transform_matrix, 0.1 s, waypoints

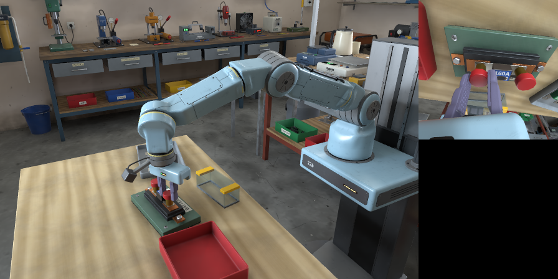R 750 30 928, 0 1 -100, 47 -88 -1, 28. Base. Camera 945 729 1399, -38 -82 -42, -90 43 -2
matrix: 0.883 0.470 -0.004 0.750 0.470 -0.883 0.012 0.030 0.002 -0.012 -1.000 0.928; gripper: 0.028
base: 0.000 0.000 0.000

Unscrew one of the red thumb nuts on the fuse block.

matrix: 0.422 0.907 0.000 0.755 0.906 -0.422 0.011 0.035 0.009 -0.005 -1.000 0.929; gripper: 0.000
